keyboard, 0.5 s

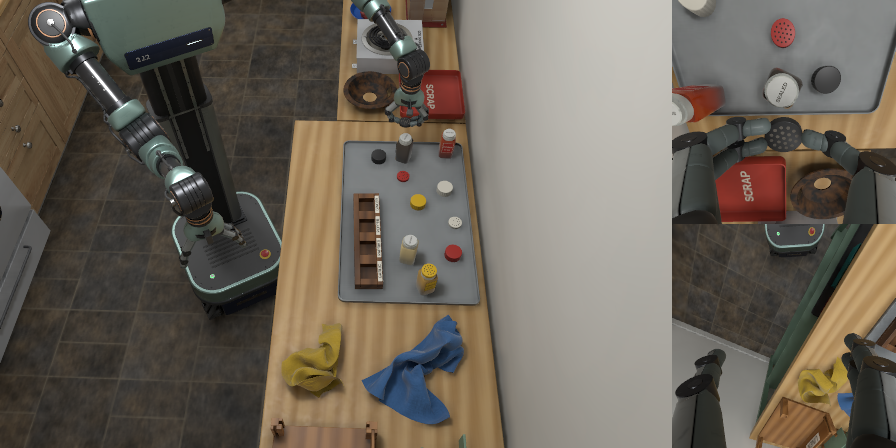R -312 1170 699, 0 100 0, 90 0 45, 126, tips 0 -75 146, 12 74 147, -12 74 147. L 206 1319 1259, -1 100 0, -99 -1 10, 31, tips 0 26 130, 12 -21 131, -12 -24 132. Base. Camera 2309, -1 83 55, 100 1 0

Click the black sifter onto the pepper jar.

L> d1 f2 q1 x15
